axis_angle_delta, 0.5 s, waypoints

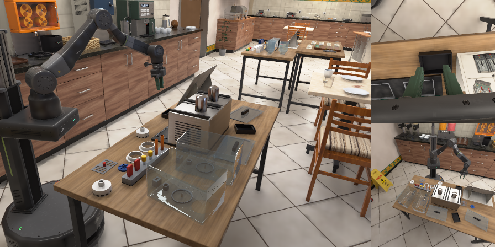R 571 429 183, 12 -5 -99, 34 94 0, 32. Base. Camera 873 -1246 714, -7 91 -42, 99 9 4

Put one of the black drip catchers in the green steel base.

position: 4.5 -5.7 -11.1; rotation: 0.37 0.93 -0.09 6.2
